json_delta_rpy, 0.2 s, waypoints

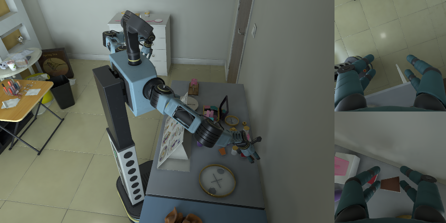R 487 -502 874, 52 -16 -84, -29 -96 0, 40, tips 19 -28 131, 19 28 131, -19 29 131, -19 -30 131. L 340 579 1023, -18 27 -94, 84 54 -1, 67, tips 19 42 131, 19 -42 131, -19 -41 131, -19 42 131. Base. Camera -294 -975 1926, 35 66 -66, 87 -49 -3

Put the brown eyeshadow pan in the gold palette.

{"right": {"position": {"x": 9.8, "y": 27.5, "z": 51.5}, "rotation": {"roll": 0.1, "pitch": 0.1, "yaw": 0.1}, "grip": 0.37, "thumb": {"thumb_x": 0.0, "thumb_y": -0.3, "thumb_z": 0.5}, "index": {"index_x": 0.0, "index_y": 0.8, "index_z": 0.4}, "middle": {"middle_x": 0.0, "middle_y": -3.8, "middle_z": -0.7}, "ring": {"ring_x": 0.0, "ring_y": 3.7, "ring_z": -0.7}}, "left": {"position": {"x": 0.1, "y": -0.1, "z": 0.0}, "thumb": {"thumb_x": 0.0, "thumb_y": 0.2, "thumb_z": 0.0}, "index": {"index_x": 0.0, "index_y": -0.3, "index_z": 0.0}, "middle": {"middle_x": 0.0, "middle_y": -0.3, "middle_z": 0.0}, "ring": {"ring_x": 0.0, "ring_y": -0.4, "ring_z": 0.0}}, "base": {"forward": 0.1, "left": 0.0, "turn_left": 0.0}}
